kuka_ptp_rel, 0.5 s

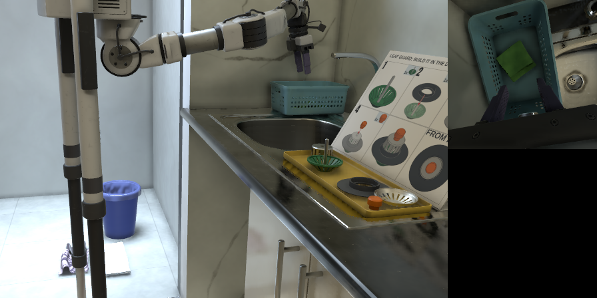R joints 20 101 -81 60 84 -94 49, 921 107 1017, 23 -5 -97, -16 -99 1, 50. Torso joints 599. Base. Camera -88 -1278 1196, 43 86 -28, 90 -44 4

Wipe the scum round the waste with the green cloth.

PTP_REL {A1 -2.12, A2 -0.14, A3 -0.17, A4 -4.27, A5 -0.63, A6 0.29, A7 -2.21}
